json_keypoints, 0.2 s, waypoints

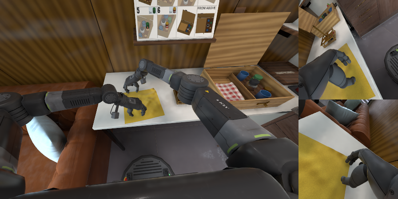R 582 66 42, 0 0 -100, 7 100 0, 44, tips 15 17 124, 24 77 126, 6 77 125, -10 40 66, -22 39 59. L 391 36 43, -1 -1 -100, -11 99 -1, 45, tips 15 -17 124, 24 -77 126, 6 -77 126, -10 -41 66, -21 -39 59. Base. Camera 86 -6 583, 60 -6 -80, -9 -100 0
{"right": {"points": [582.8, 66.5, 162.0, 580.1, 34.3, 42.1, 584.5, 98.6, 42.0], "thumb": [15.1, 17.3, 124.3], "index": [23.9, 76.5, 125.6], "middle": [6.3, 77.0, 125.4], "ring": [-10.0, 39.9, 66.0], "little": [-21.7, 38.8, 59.2]}, "left": {"points": [391.4, 37.1, 162.7, 387.3, 68.7, 42.5, 394.2, 4.0, 42.9], "thumb": [14.9, -17.1, 124.3], "index": [23.5, -77.1, 125.6], "middle": [6.2, -77.3, 125.7], "ring": [-9.8, -40.5, 65.8], "little": [-21.1, -39.0, 59.4]}, "base": [0.0, 0.0, 0.000]}

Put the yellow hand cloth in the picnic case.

{"right": {"points": [586.1, 64.2, 143.6, 583.9, 31.8, 23.6, 587.0, 96.5, 23.5], "thumb": [15.2, 17.0, 124.3], "middle": [6.3, 76.8, 125.4], "ring": [-10.1, 40.1, 65.6], "little": [-21.1, 39.0, 59.0]}, "left": {"points": [392.8, 31.8, 143.6, 388.2, 63.4, 23.4, 396.2, -1.4, 23.8], "thumb": [15.0, -17.0, 124.3], "index": [23.5, -77.2, 125.6], "middle": [6.2, -77.3, 125.6], "ring": [-9.8, -40.6, 65.7], "little": [-21.3, -39.3, 59.1]}, "base": [0.0, -0.1, 0.000]}
